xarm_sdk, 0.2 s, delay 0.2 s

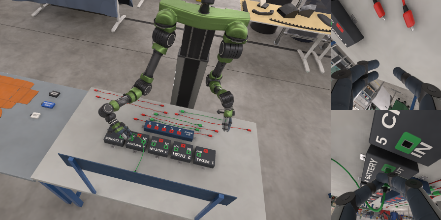R 624 -302 82, -9 56 -82, -89 -42 -19, 0, tips 0 -11 144, 12 -8 140, -12 13 146. L 400 342 97, 68 15 -72, -66 56 -51, 25, tips 0 22 146, 12 -20 146, -12 -20 146. Base. Camera 1244 -17 1203, -63 -7 -78, -21 97 8
right.set_servo_cartesian([624.5, -301.9, 82.0, -167.2, 32.3, -57.5])
right.set_gripper_position(0)
right.move_thumb(0.0, -11.1, 143.6)
right.move_index(11.5, -7.6, 139.6)
right.move_middle(-11.5, 13.3, 146.3)
left.set_servo_cartesian([399.9, 341.7, 97.5, -144.6, 28.6, -111.7])
left.set_gripper_position(169)
left.move_thumb(0.0, 21.9, 145.5)
left.move_index(11.5, -20.3, 146.2)
left.move_middle(-11.5, -20.3, 146.2)
base.move(0.0, 0.0, 0.0)

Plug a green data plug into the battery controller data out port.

right.set_servo_cartesian([624.1, -301.9, 76.1, -167.2, 32.3, -57.5])
right.move_thumb(0.0, 14.6, 130.1)
right.move_index(11.5, -18.8, 131.4)
right.move_middle(-11.5, -26.0, 119.4)
left.set_servo_cartesian([400.2, 341.4, 97.4, -144.6, 28.6, -111.7])
left.set_gripper_position(172)
left.move_thumb(0.0, 22.3, 145.0)
left.move_index(11.5, -20.6, 146.3)
left.move_middle(-11.5, -20.6, 146.3)
